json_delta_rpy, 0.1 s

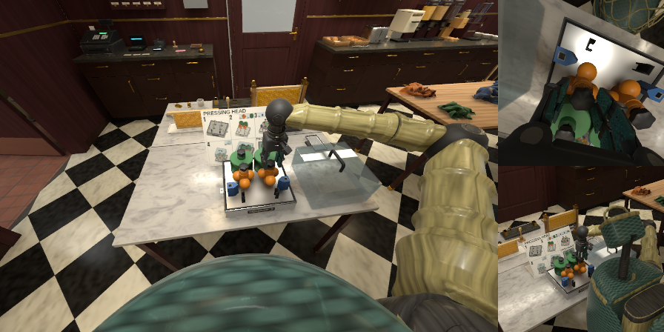R 610 -150 192, 4 0 -100, -13 99 0, 49. Base. Camera 129 -9 691, 68 -7 -73, -10 -100 0

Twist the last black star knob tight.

{"arm": {"rotation": {"roll": -0.1, "pitch": 0.5, "yaw": 10.6}}}
